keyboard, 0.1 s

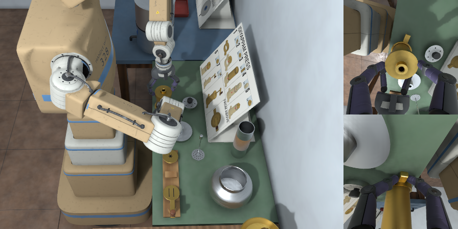R -1 1202 882, -5 85 52, -100 0 -10, 16, tips 0 -12 145, 0 20 147. L -4 1103 935, -1 100 0, 95 1 31, 66, tips 0 42 146, 0 -40 147. Base. Camera 1219, 2 80 59, 100 -3 0

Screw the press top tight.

R> r5 s3 z12 thumb 0 -8 1 index 0 8 0 L> r6 z10 thumb 0 3 0 index 0 -4 0
